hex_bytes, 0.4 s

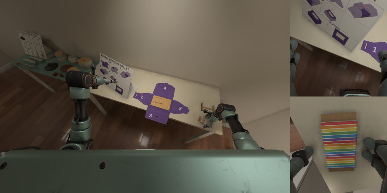R 513 796 266, 0 100 0, 54 0 84, 81, tips 0 -51 145, 12 48 147, -12 47 147. L -269 476 424, 0 77 64, 100 0 0, 126, tips 0 75 145, 12 -74 147, -12 -74 147. Base. Head 0 57. Camera 818, 0 84 54, 100 0 0

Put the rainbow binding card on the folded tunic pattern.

7FF7FD83E8008008005E0800821804800801800800800800800800800800800800000800800800800800800800800800800800800800800
